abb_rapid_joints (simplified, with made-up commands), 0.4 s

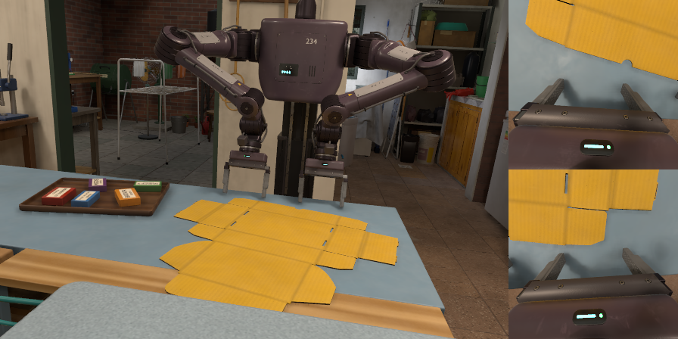R joints 88 30 -126 121 -56 -40 -5, 375 -115 817, 34 0 -94, 0 -100 0, 110. L joints 81 35 -118 120 -60 -43 -10, 376 118 815, 35 0 -94, 1 -100 0, 110. Torso joints 756. Base. Camera 1495 118 1200, -95 -18 -26, -20 98 6
T_ROB_R: MoveAbsJ [88.1,30.1,-126.2,120.7,-55.6,-39.7,-5.5], v10, fine, tool0;
T_ROB_R: g_MoveTo 110.0;
T_ROB_L: MoveAbsJ [80.7,35.1,-118.2,120.1,-59.9,-43.2,-10.1], v10, fine, tool0;
T_ROB_L: g_MoveTo 110.0;
Set_torso [755.6];
Set_base [0.0,0.0,0.0];

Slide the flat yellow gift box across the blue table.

T_ROB_R: MoveAbsJ [92.8,34.0,-123.4,118.4,-56.9,-29.2,-10.8], v150, fine, tool0;
T_ROB_R: g_MoveTo 70.0;
T_ROB_L: MoveAbsJ [84.9,38.3,-114.5,117.8,-62.3,-32.9,-14.7], v150, fine, tool0;
T_ROB_L: g_MoveTo 69.6;
Set_base [-0.1,0.2,0.0];
